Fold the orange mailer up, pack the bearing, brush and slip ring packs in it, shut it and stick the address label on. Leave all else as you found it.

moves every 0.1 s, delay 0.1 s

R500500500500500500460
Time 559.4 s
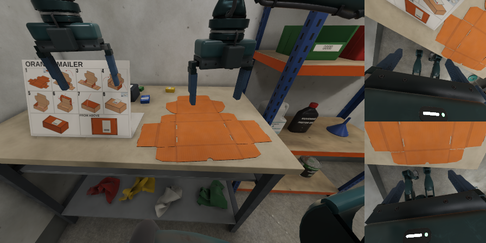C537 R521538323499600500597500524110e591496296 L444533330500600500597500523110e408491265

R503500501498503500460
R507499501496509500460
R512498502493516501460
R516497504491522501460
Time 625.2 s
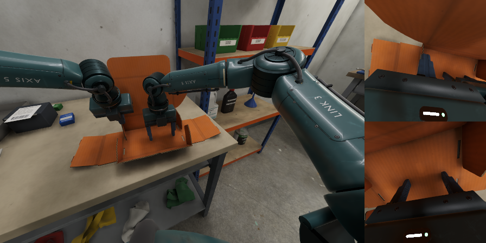C537 R480590345499600501595501530079e550521321 L445574347488590542596500529000e402504272

R503457501500506500500
R505458500500515500500
R507468499500523499500e506478492
R509474498500528499500e507480492
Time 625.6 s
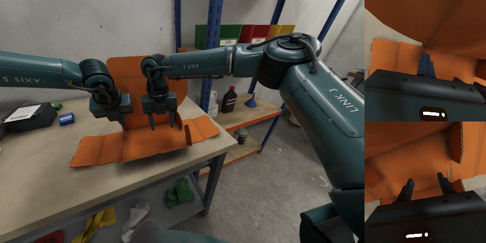C537 R482575344499600500599500515060e553512318 L445574347488590541596500529000e402503272

R510477497500529500500e509482492
R513480495500529500500
R514484494500529500500
R515490494499529500500 L498508502
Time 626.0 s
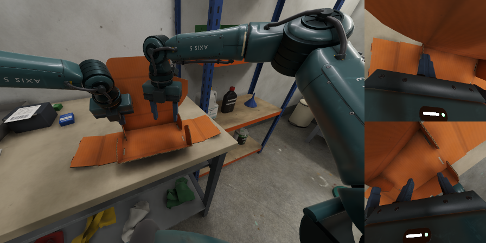C537 R487565342500600501596500474060e558505314 L445574347488590541596500529000e402504272

R516494493499529500500
R517498492500528500500
R518501491500528500500e517489491
R519502491500529500500
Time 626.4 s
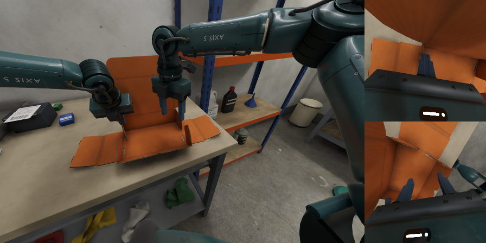C537 R494563339500600500578501437060e565501311 L445574347488590541596500529000e402504272

R518502491500529500500
R518505492499529500500
R516509493499528500500
R514515496500521499500
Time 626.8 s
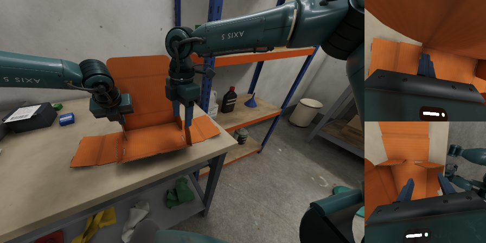C537 R501564335499600500545500411060e572499308 L445574347488590541596500529000e402504272

R511520499500513499500e507500498
R507515501499506500500
R502506501
R499501501500500500500
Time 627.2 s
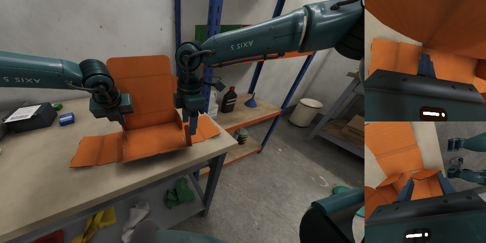C537 R506570334500600500529500404060e575499307 L445574347488590541596500529000e402504272

R499501501
R499502502
R498507506
R495511511500499500500
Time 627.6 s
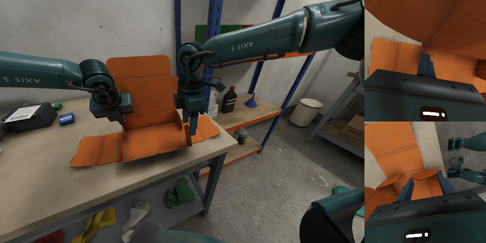C537 R505570334500600500529500404060e574499308 L445574347488590541596500529000e402504272

R494509516
R493504520
R494503521
R494506521
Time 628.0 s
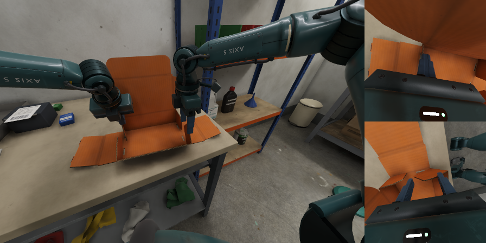C537 R503572341500600500530500405061e570502311 L445574347488590541596500529000e402504272

R494508520
R494509520
R494511520
R494513519
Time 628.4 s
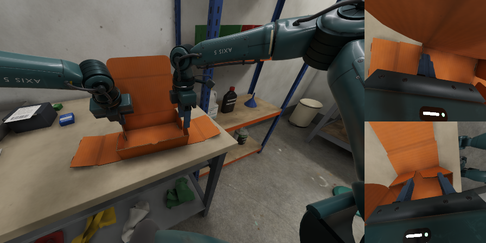C537 R501573347500600499530499404060e566504313 L446574347488590541596500529000e402504272

R493516512
R493518505 L498506502
R495518502 L498497501
R497518502 L495488499498500499520
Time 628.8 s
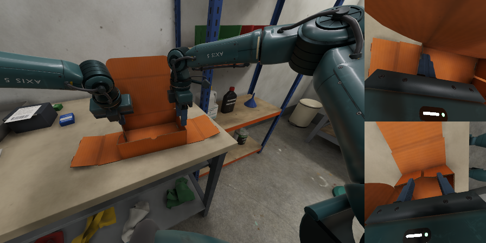C537 R498575352500600500530500405057e562507315 L445574347488590541596500529000e401504272

L481485491494500498500
L466489481489499497500
L457499474487499496500
L455505472486500495500
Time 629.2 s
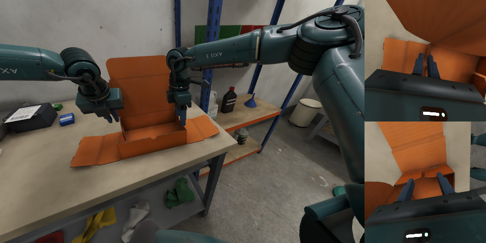C537 R498575352499600501530501404058e562507315 L438569342490593534596500529016e396504267

L455508472486500496500e474511475
Re497503502 L455510472486499496500e478510477
L456514474486499496500e480512479
L457521477487499496500e482516483
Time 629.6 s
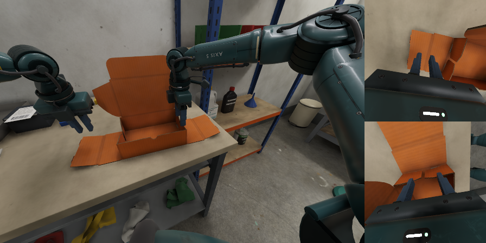C537 R498575352499600501530501405058e562506315 L417571328496599513596500530020e382510255

L464533483490500497500e484523490
L473541490493500499500e487526496
L484539496496500500500e492522501
L493531500
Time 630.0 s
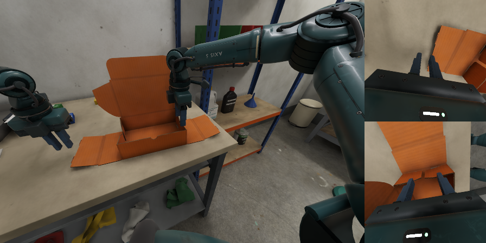C537 R498575352500600501530501405058e562506315 L404583322500600501595500530020e377517252

L498517502
L500507502
hold
hold
